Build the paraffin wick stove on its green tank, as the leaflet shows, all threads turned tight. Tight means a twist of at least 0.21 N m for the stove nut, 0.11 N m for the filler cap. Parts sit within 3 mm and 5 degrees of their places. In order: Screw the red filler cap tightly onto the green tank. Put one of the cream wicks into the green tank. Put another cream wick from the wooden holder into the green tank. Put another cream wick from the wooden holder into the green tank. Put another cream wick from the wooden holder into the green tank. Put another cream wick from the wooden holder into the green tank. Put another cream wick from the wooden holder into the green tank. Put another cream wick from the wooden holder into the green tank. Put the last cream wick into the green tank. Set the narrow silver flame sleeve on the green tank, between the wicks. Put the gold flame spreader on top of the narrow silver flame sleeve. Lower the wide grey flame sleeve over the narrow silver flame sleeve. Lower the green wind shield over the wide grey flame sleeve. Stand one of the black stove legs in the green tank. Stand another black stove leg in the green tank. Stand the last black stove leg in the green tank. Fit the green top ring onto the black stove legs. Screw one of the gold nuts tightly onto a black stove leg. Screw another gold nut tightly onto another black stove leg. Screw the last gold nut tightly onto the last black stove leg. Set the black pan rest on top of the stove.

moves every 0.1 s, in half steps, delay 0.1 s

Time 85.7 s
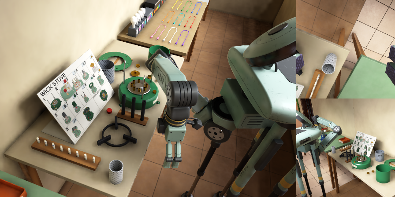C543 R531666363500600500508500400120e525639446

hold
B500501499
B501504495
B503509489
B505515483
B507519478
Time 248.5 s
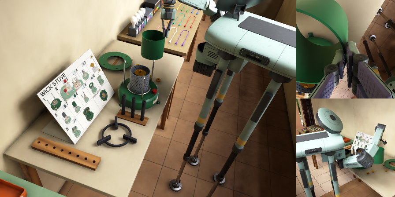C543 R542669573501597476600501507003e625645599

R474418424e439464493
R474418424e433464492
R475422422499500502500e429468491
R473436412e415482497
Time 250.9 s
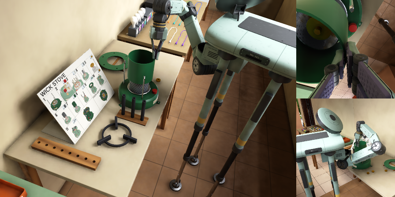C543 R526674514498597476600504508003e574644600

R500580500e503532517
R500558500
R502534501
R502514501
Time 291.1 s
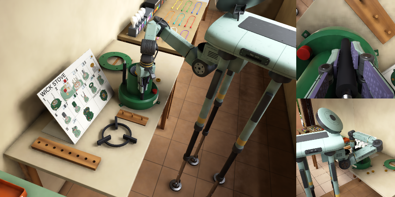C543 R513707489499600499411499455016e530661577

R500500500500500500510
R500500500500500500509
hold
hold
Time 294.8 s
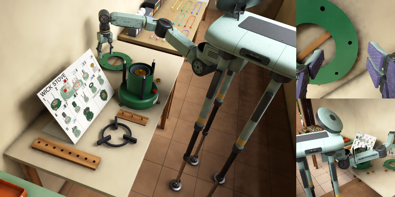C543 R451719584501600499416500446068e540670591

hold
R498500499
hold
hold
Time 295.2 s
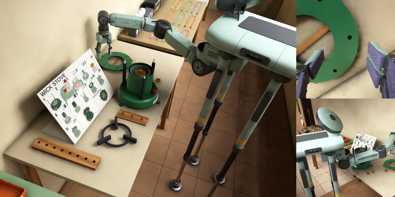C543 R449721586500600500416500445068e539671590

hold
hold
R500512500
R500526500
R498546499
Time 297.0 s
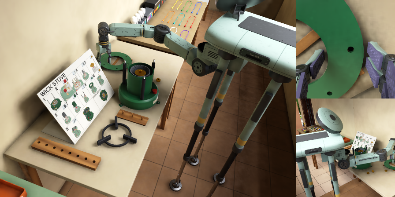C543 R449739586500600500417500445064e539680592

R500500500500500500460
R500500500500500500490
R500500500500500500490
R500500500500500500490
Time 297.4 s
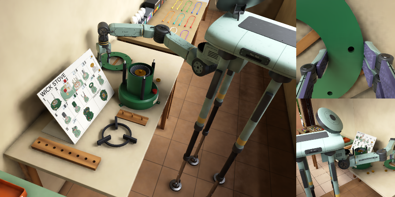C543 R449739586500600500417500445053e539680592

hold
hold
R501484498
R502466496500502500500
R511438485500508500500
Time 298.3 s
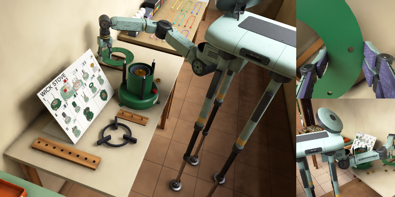C543 R452723580499600500412499453053e542671593

R539410441499528497500
R537412440499526497500
R537410440501526498500
R537408440501528498500
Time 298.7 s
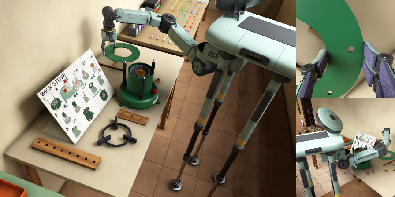C543 R460705569499600500404499471053e546661593

R539410441500528500500
R538414438498528499500
R542418436499528497500
R547438425499534497500
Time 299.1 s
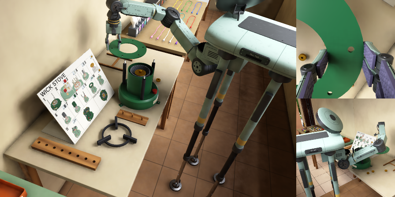C543 R468687556499600500400499491053e549650590

R555462413499538497500
R559484409499542497500
R560492407499544497500e499492493
R560500407498544499500e492502494
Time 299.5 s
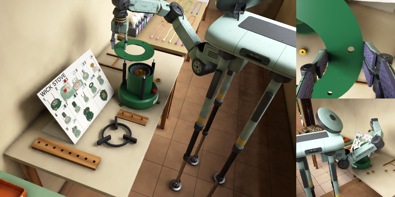C543 R479678540499600500402499517053e552642587

R551508416498538499500e480516495
R536518442499526497500e481518498
R520526467499514497500
R504520491
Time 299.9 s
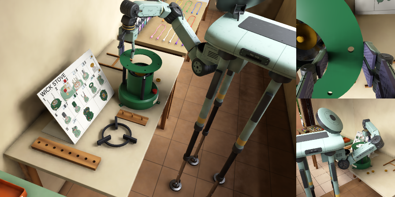C543 R489679523499600501410498543053e549643586

hold
R500500500
hold
hold
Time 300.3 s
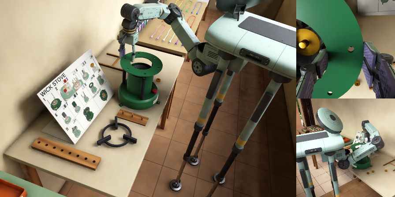C543 R490682522499600501411499545053e549644586

R498502499499500497500
R499504497
R499508497
R501510498
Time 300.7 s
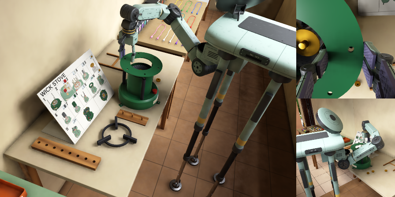C543 R490683522500600501411500545053e548645586

R500510500
R500510500
R500510500
R502510501
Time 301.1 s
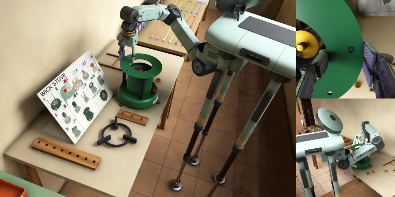C543 R490685522500600501411500545053e548646587

R502510501
R500510500
R500512500
R500510500
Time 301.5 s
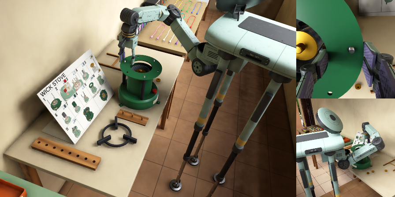C543 R490688522500600501411500545053e548647587

R500510500
R500510500
hold
hold
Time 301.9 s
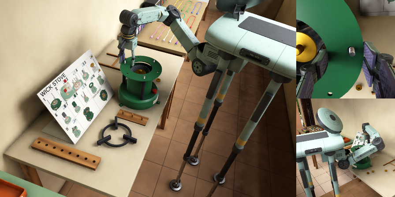C543 R490689522502600500411501545053e548647587

R500498500500500500500
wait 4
R500500500
R500500500500498500500
hold
R501500498500496500500
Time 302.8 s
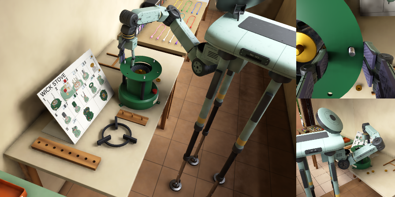C543 R490689522501600500411501545053e548648588

hold
R502498501502500501500
R503498504
R503500504500502500500
R501500503500502500500
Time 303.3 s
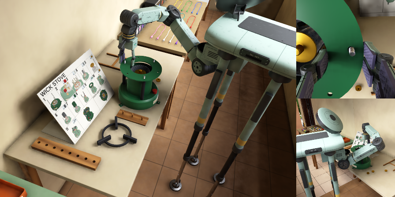C543 R490689522500600500411500545053e548648588

hold
R500498500
R499500497501500498500
R497500496501498498500
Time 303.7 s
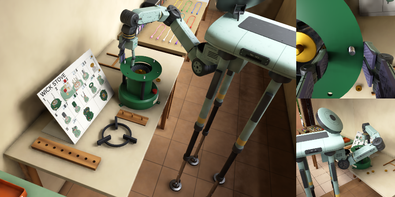C543 R490689522500600500411500545053e548648588

hold
hold
R502500501
hold
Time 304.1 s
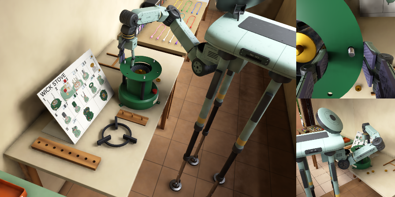C543 R489689522501600500410501545053e548648588

hold
R500498500502498501500
R499498497502496501500
R501500498
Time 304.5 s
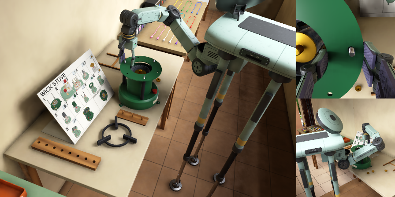C543 R490689522500600500410500544053e548648588

R504500502
R505500504500502500500
R505500504501504498500
R503500504501504498500
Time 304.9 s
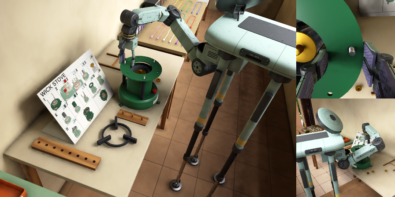C543 R490689522500600500411500545053e548648588

R501500503
R500500500
R496500498501502498500
R497500496500498500500
R498498495500496500500
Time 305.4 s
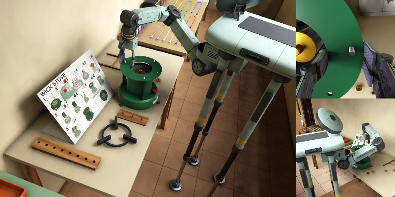C543 R490689522501600500411500546053e548648588

R501498498
R502498501
R502498501500502500500
hold
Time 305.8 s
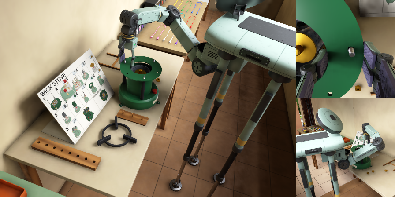C543 R489689522500600500410500544052e548648588

R502500501501500498500
hold
R500500500500500500510
R500500500500500500509
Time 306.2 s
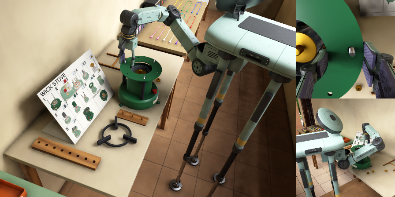C543 R490689522501600500411500545052e548648588

hold
hold
hold
hold
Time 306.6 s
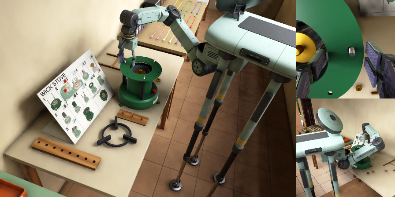C543 R490689522501600500411500545062e548648588

R500484500
R500466504500498500482
R506444520500494500500
R512438541500490500500
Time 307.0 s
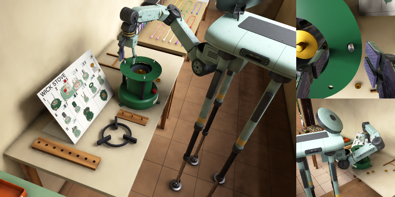C543 R490685522501600500410500544058e548646587

R520462574500484500500
R525498596500478500500
R526528608500476500500
R525540605502476501500
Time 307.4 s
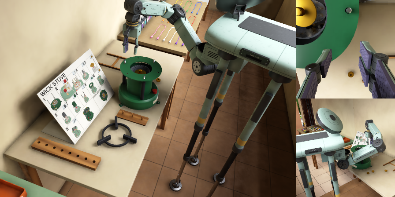C543 R494680538500600500405500533044e556647593

R523556591502480501500e572528545
R522572584500482500500e570528540
R520582578500482500500e565534535
R518582573500482500500e561530529
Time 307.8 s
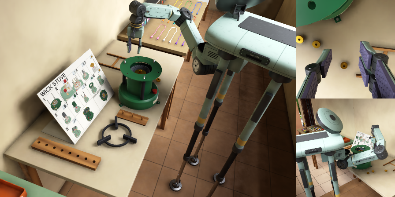C543 R499692557499600500402499519044e570655603

R518582575500482500500e561528525
R520584578500484500500e557544525
R519586576500484500500
R518582573502484501500
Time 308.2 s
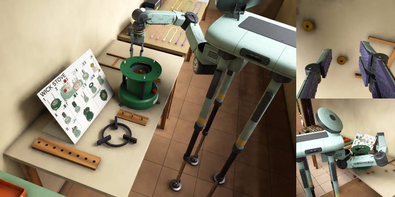C543 R503712574500600499400500505044e585666611

R518580573502482501500
R518576569502484501500
R514560555500488500500
R509538533500492500500
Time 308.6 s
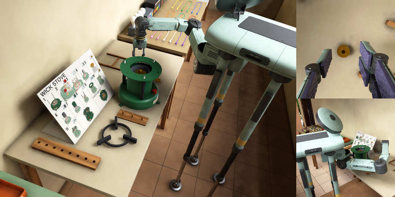C543 R506726587499600500400499495044e592674613

R504516515
R502506505
hold
R500500500
R500502500
